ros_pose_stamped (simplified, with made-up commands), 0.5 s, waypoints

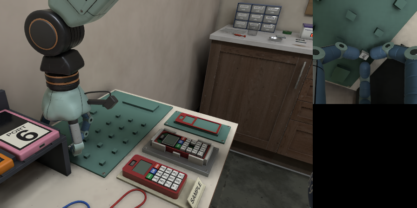R 568 122 12, 0 0 -100, 4 100 0, 20, tips 0 -18 133, 15 9 133, -16 9 133. Base. Camera 252 431 345, 33 -82 -46, -92 -40 6
pose: {position: {x: 0.5680, y: 0.1223, z: 0.0117}, orientation: {x: -0.022, y: -1.000, z: -0.002, w: 0.001}}
gripper: {position: 0.0198}
thumb: {thumb_x: 0.0000, thumb_y: -0.0180, thumb_z: 0.1326}
index: {index_x: 0.0155, index_y: 0.0086, index_z: 0.1327}
middle: {middle_x: -0.0156, middle_y: 0.0091, middle_z: 0.1326}
base: {forward: 0.0000, left: 0.0000, turn_left: 0.000}

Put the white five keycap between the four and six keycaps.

pose: {position: {x: 0.5681, y: 0.1224, z: 0.0113}, orientation: {x: -0.022, y: -1.000, z: -0.002, w: 0.001}}
gripper: {position: 0.0000}
thumb: {thumb_x: 0.0000, thumb_y: -0.0098, thumb_z: 0.1327}
index: {index_x: 0.0076, index_y: 0.0044, index_z: 0.1329}
middle: {middle_x: -0.0083, middle_y: 0.0053, middle_z: 0.1327}
base: {forward: -0.0002, left: -0.0002, turn_left: 0.000}
